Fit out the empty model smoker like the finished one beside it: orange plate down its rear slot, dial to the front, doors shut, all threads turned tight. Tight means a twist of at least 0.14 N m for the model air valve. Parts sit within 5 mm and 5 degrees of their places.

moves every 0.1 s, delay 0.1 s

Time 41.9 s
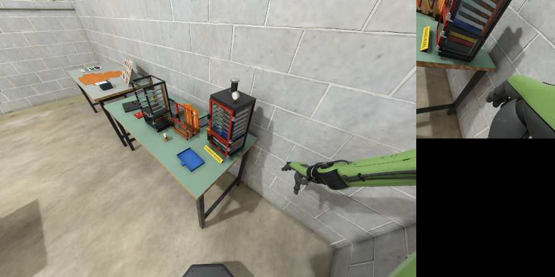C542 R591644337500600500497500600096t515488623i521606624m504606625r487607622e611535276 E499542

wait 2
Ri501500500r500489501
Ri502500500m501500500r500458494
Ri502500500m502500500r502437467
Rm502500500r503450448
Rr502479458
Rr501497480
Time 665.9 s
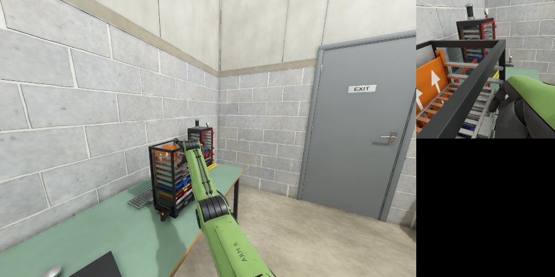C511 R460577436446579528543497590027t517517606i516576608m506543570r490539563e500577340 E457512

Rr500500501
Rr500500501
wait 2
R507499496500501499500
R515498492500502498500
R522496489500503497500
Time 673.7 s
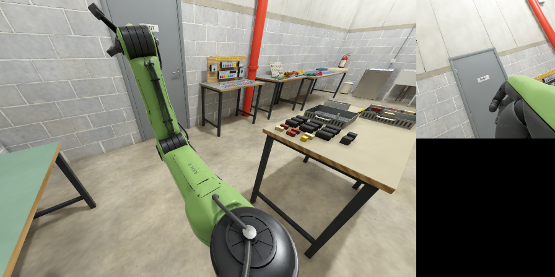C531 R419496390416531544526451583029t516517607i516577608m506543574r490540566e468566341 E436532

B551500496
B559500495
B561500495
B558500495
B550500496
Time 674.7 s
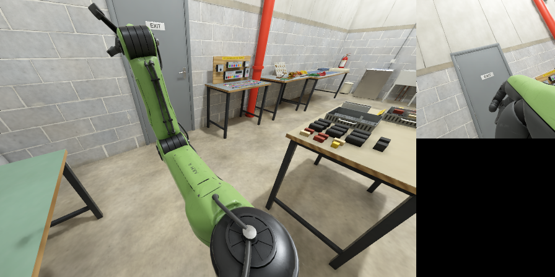C532 R419496390416532544526451584029t516517607i516577608m506543574r490540566e469566340 E436532

B499500522
R497501500 B500500529
R498500499500500500500 B501500536
B500500543
B500500549
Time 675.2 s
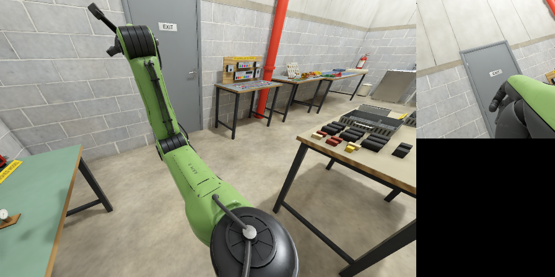C531 R419496390416531544526451584029t516517607i516577608m506543574r490540566e468566341 E436532

R499500499 B500500555
R499500499500500500500 B500500560
B500500565
B500500570
B500500575
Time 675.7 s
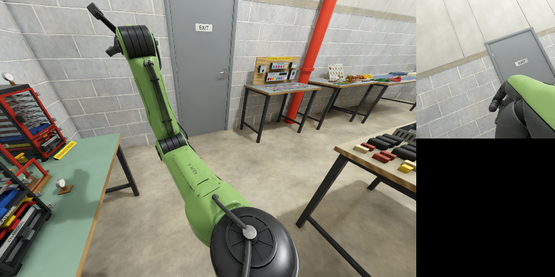C532 R419496390416531544525451584029t516517607i516577608m506543574r490540566e468566340 E436532

B500500580
B500500583
R499499499 B500500585
B500500587
B500500589
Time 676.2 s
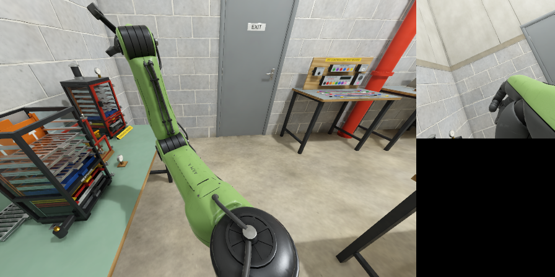C531 R419496390416531544525451584029t516517607i516577608m506543574r490540566e468566340 E436532

B500500590
R500500499500500500500 B500500590
B500500590
B500500589
B500500588
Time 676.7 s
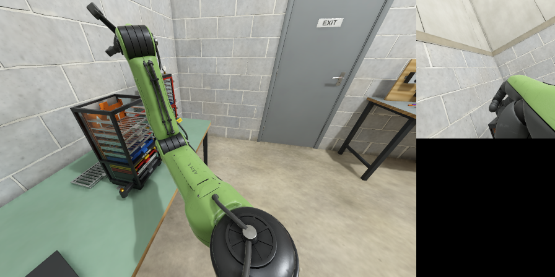C531 R419496390416531544525451584029t516517607i516577608m506543574r490540566e468566340 E436532

B500500585
B500500582
B500500579
B500500575
B500500571
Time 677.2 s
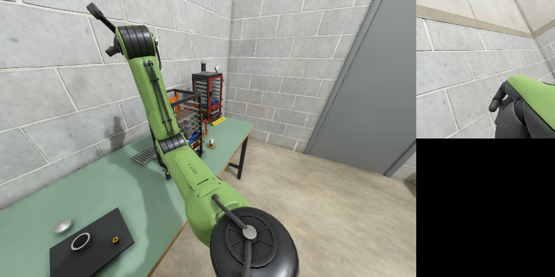C531 R419496390416531544525451584029t516517607i516577608m506543574r490540566e468566340 E436532

B500500565
R501499500 B500500560
B499500554
B499500548
R501500500 B500500541
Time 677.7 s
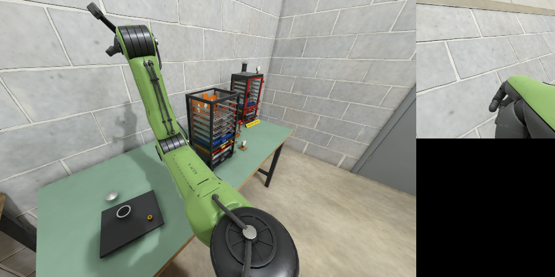C531 R419496390416531544525451584029t516517607i516577608m506543574r490540566e468566340 E436532

B501500534
B500500527
R500500500500500500500 B500500520
R502499500 B500500513
hold
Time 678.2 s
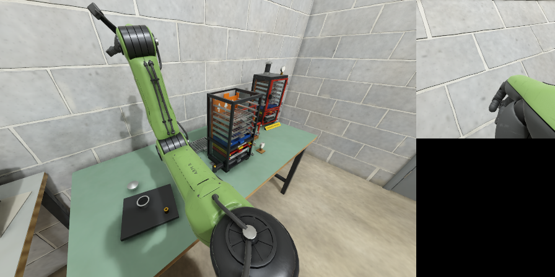C531 R419496390416531544525451584029t516517607i516577608m506543574r490540566e468566341 E436532

hold
hold
hold
hold
hold
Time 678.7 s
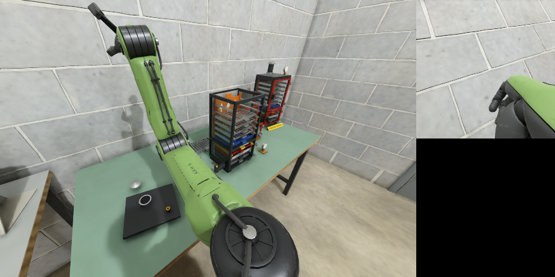C531 R419496390416531544526451584029t516517607i516577608m506543574r490540566e468566341 E436532

R499509507498501498500
R498519515495502497500
R498532523492503495500
R499539528490504493500
R501544530489505492500
R503545530489505493500
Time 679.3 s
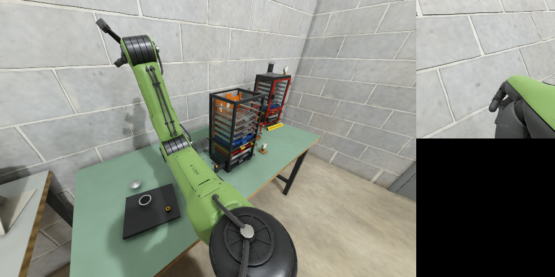C531 R419507398420541544526458587029t516517607i516577608m506543574r490540566e471569342 E436532

R505547529489506493500
R507547528489506493500
R510547526490506493500
R511547525490506492500
R514547524490506492500
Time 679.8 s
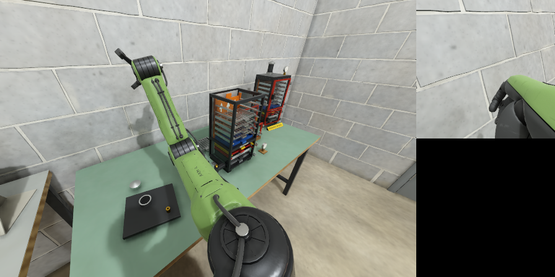C531 R421532413431559542530472591029t516517607i516577608m506543574r490540566e477574344 E436532

R516547523489507493500
R518547521490507493500
R520547520490507493500
R522547518490507493500
R524546517490508493500
